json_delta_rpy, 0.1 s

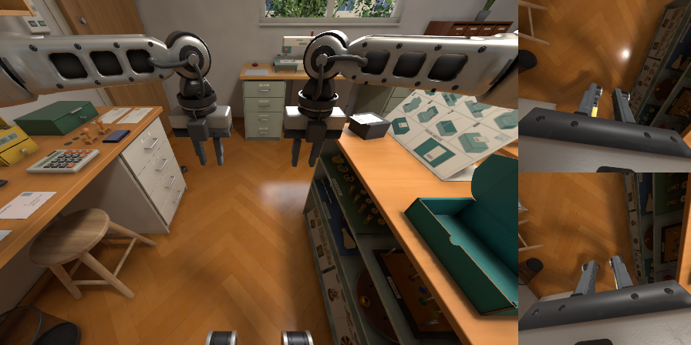R 447 -104 161, 1 0 -100, -2 -100 0, 30. L 453 115 161, 0 0 -100, -1 -100 0, 30. Base. Head 0 42. Camera 122 0 414, 74 0 -67, 0 -100 0

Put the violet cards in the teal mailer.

{"base": {"forward": -7.0, "left": 0.0, "turn_left": 0.0}}
